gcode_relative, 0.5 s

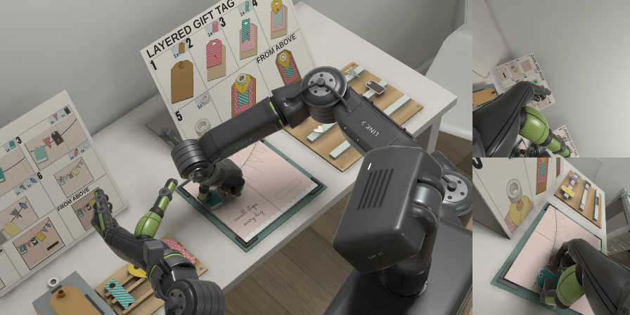R 531 -204 6, 13 12 -98, -28 -95 -15, 15, tips 17 25 106, 18 68 106, 6 44 74, -10 40 66, -21 39 59. L 416 131 456, 52 -86 5, -83 -48 27, 96, tips 15 12 123, 21 -106 124, 4 -106 125, -13 -107 122, -28 -104 102. Base. Camera -157 639 1389, 39 -52 -76, -84 -55 -5

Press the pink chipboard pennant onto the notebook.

T1 G91 G1 X-14.2 Y-44.5 Z31.1 A0.0 B0.0 C0.0 S23.1
T1 M100 (thumb) 0.1 -3.8 0.0
T1 M100 (index) -0.2 5.9 0.9
T2 G91 G1 X0.7 Y0.1 Z-0.2
